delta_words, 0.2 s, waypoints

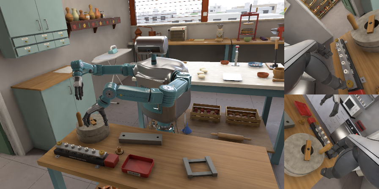R -454 497 1174, -1 100 -3, 7 -3 -100, 47, tips 15 16 125, 21 78 125, 4 78 125. L -278 530 861, 0 100 0, 99 0 -11, 83, tips 15 2 125, 21 -96 125, 4 -96 125. Base. Camera 756, -3 40 92, 100 7 0

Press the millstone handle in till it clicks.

done
